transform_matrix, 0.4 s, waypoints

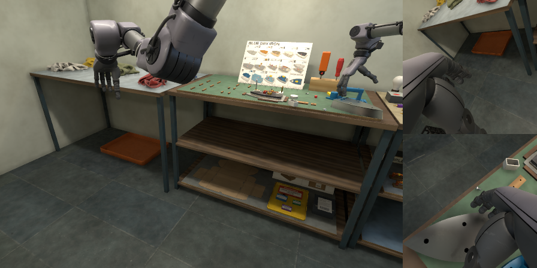R 293 -581 895, -46 -23 -86, 47 76 -45, 96, tips 15 -21 118, 27 114 119, 5 116 120, -17 115 117, -42 110 97. L 592 425 925, 0 0 -100, -100 0 0, 96, tips 15 12 123, 26 -105 124, 5 -106 125, -16 -106 122, -40 -102 103. Base. Camera -264 518 1141, 80 -42 -43, -46 -89 1
right matrix: -0.757 0.468 -0.455 0.293 0.608 0.759 -0.232 -0.581 0.237 -0.452 -0.860 0.895; gripper: 0.096; thumb: 0.015 -0.021 0.118; index: 0.027 0.114 0.119; middle: 0.005 0.116 0.120; ring: -0.017 0.115 0.117; little: -0.042 0.110 0.097
left matrix: 0.000 -1.000 0.000 0.592 -1.000 0.000 0.000 0.425 0.000 0.000 -1.000 0.925; gripper: 0.096; thumb: 0.015 0.012 0.123; index: 0.026 -0.105 0.124; middle: 0.005 -0.106 0.125; ring: -0.016 -0.106 0.122; little: -0.040 -0.102 0.103
base: 0.000 0.000 0.000

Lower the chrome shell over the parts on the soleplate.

right matrix: -0.975 0.174 -0.142 0.293 0.187 0.978 -0.088 -0.581 0.123 -0.112 -0.986 0.890; thumb: 0.015 -0.022 0.117; index: 0.027 0.115 0.119; little: -0.041 0.110 0.097
